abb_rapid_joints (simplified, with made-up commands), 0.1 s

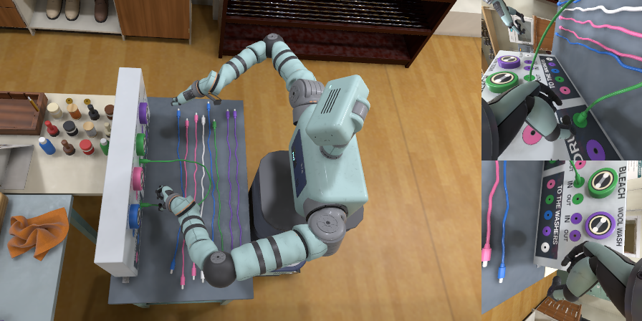R joints 21 75 -28 121 49 -68 29, 478 -378 179, 32 -51 -80, 84 55 -2, 14, tips 14 21 90, 14 58 92, 6 36 62. L joints 88 39 -108 95 27 -29 45, 545 31 117, 58 11 -81, -17 99 1, 14, tips 14 -21 90, 14 -58 92, 6 -37 62. Torso joints 309. Base. Camera 414 456 1382, -13 -42 -90, -99 4 12
T_ROB_R: MoveAbsJ [20.6,75.3,-28.1,120.7,48.5,-67.5,28.6], v10, fine, tool0;
T_ROB_R: g_MoveTo 14.0;
T_ROB_R: Set_thumb [14.3,20.5,90.3];
T_ROB_R: Set_index [14.3,58.0,91.5];
T_ROB_R: Set_middle [5.6,36.2,62.5];
T_ROB_L: MoveAbsJ [88.4,39.4,-107.8,94.7,26.5,-28.5,45.1], v10, fine, tool0;
T_ROB_L: g_MoveTo 14.1;
T_ROB_L: Set_thumb [14.4,-20.7,90.2];
T_ROB_L: Set_index [14.0,-58.2,91.7];
T_ROB_L: Set_middle [5.6,-36.5,62.3];
Set_torso [309.4];
Set_base [0.0,0.0,0.0];

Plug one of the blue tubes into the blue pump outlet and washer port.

T_ROB_R: MoveAbsJ [20.2,72.8,-28.4,118.2,45.5,-69.5,31.4], v100, fine, tool0;
T_ROB_R: g_MoveTo 14.2;
T_ROB_R: Set_thumb [13.8,20.0,90.5];
T_ROB_R: Set_index [14.5,58.0,91.7];
T_ROB_L: MoveAbsJ [93.5,42.7,-105.9,106.2,36.5,-45.4,53.6], v500, fine, tool0;
T_ROB_L: Set_thumb [13.8,-19.9,90.4];
T_ROB_L: Set_index [14.5,-58.7,91.6];
T_ROB_L: Set_middle [5.6,-36.8,61.7];
